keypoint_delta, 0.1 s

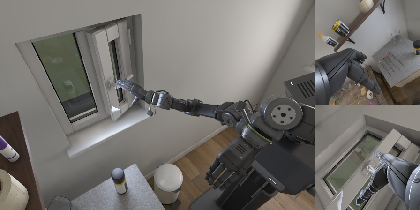R -146 658 696, -75 60 29, -56 -80 21, 81, tips 5 -16 100, 23 120 81, 4 129 85, -15 124 79, -32 103 72. L 179 476 233, 0 100 0, 82 0 57, 81, tips 13 10 103, 18 -89 104, 3 -90 105, -11 -90 102, -24 -88 86. Camera 1120, 1 72 70, 100 -2 0

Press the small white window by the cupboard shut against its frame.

R462499527499499504503497509t500500500i500500500m500499501r500500500l499502497 L500500500
